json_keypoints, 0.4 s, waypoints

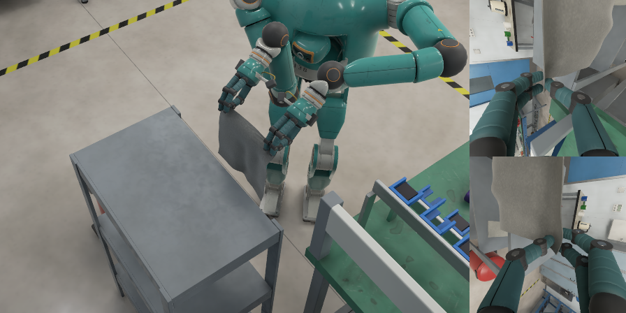R 482 -225 1077, 70 -43 -57, 50 -29 82, 0, tips 0 2 144, 12 25 145, -12 12 148. L 602 -84 1077, 63 -51 -59, -46 37 -81, 0, tips 0 1 145, 12 -13 148, -12 -14 148. Camera 1505 -39 2152, -62 -10 -78, -17 99 1
{"right": {"points": [398.1, -172.8, 1145.7, 476.8, -221.7, 1068.9, 486.8, -227.4, 1085.3], "thumb": [0.0, 2.1, 143.7], "index": [11.5, 24.6, 145.2], "middle": [-11.5, 11.8, 148.0]}, "left": {"points": [526.4, -23.3, 1147.7, 597.6, -80.2, 1069.0, 606.7, -87.6, 1085.2], "thumb": [0.0, 1.3, 145.3], "index": [11.5, -13.5, 147.6], "middle": [-11.5, -14.3, 147.5]}}

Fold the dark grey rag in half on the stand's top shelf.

{"right": {"points": [417.5, -195.2, 1136.5, 495.8, -243.9, 1059.0, 505.7, -249.8, 1075.3], "thumb": [0.0, 13.9, 136.8], "index": [11.5, 20.4, 144.2], "middle": [-11.5, -4.7, 141.1]}, "left": {"points": [551.4, -49.8, 1138.1, 622.4, -106.5, 1059.1, 631.5, -114.1, 1075.2], "thumb": [0.0, -13.8, 137.2], "index": [11.5, 1.6, 141.5], "middle": [-11.5, 0.9, 141.4]}}
